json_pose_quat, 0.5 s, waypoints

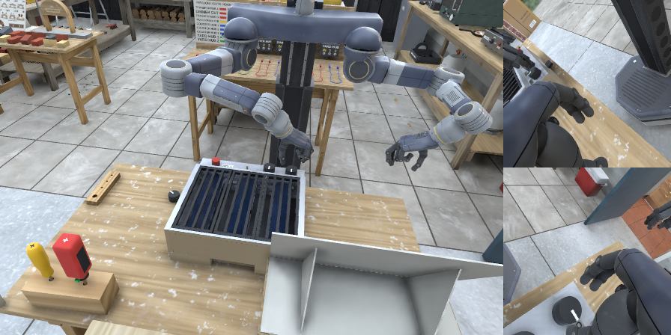R 368 24 163, -2 -1 -100, -47 88 0, 53, tips 15 13 125, 24 80 126, 6 80 126, -10 41 64, -22 40 58. L 335 377 172, 0 0 -100, 34 94 0, 52, tips 15 -13 124, 24 -81 125, 6 -80 125, -10 -40 66, -21 -39 60. Base. Camera 1216 -5 761, -79 -10 -61, -15 99 4
{"right": {"position": [0.368, 0.024, 0.163], "rotation": [0.013, 0.243, -0.970, 0.001], "gripper": 0.053, "thumb": [0.015, 0.013, 0.125], "index": [0.024, 0.080, 0.126], "middle": [0.006, 0.080, 0.126], "ring": [-0.010, 0.041, 0.064], "little": [-0.022, 0.040, 0.058]}, "left": {"position": [0.335, 0.377, 0.172], "rotation": [0.000, 0.171, 0.985, 0.000], "gripper": 0.052, "thumb": [0.015, -0.013, 0.124], "index": [0.024, -0.081, 0.125], "middle": [0.006, -0.080, 0.125], "ring": [-0.010, -0.040, 0.066], "little": [-0.021, -0.039, 0.060]}, "base": [0.000, 0.000, 0.000]}

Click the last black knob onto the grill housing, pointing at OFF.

{"right": {"position": [0.376, -0.010, 0.165], "rotation": [0.014, 0.180, -0.984, 0.001], "gripper": 0.052, "thumb": [0.015, 0.014, 0.125], "ring": [-0.010, 0.040, 0.066], "little": [-0.021, 0.039, 0.059]}, "left": {"index": [0.023, -0.081, 0.125]}}
